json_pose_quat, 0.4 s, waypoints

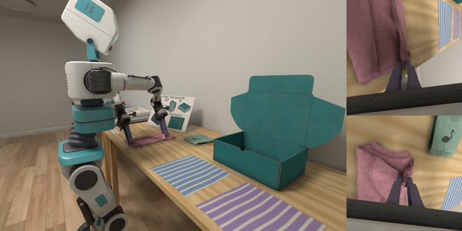R 483 -21 34, 1 -47 -88, 2 -88 47, 17. L 236 -19 29, 1 -70 -71, 2 -71 70, 14. Base. Camera -98 -1043 405, 52 83 -20, 84 -54 0
{"right": {"position": [0.483, -0.021, 0.034], "rotation": [0.241, 0.970, 0.011, 0.001], "gripper": 0.017}, "left": {"position": [0.236, -0.019, 0.029], "rotation": [0.379, 0.925, 0.012, 0.003], "gripper": 0.014}, "base": [0.000, 0.000, 0.000]}

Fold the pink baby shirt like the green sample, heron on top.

{"right": {"position": [0.483, -0.011, 0.069], "rotation": [0.182, 0.983, 0.035, -0.005], "gripper": 0.022}, "left": {"position": [0.241, 0.026, 0.062], "rotation": [0.316, 0.949, 0.008, 0.002], "gripper": 0.019}}
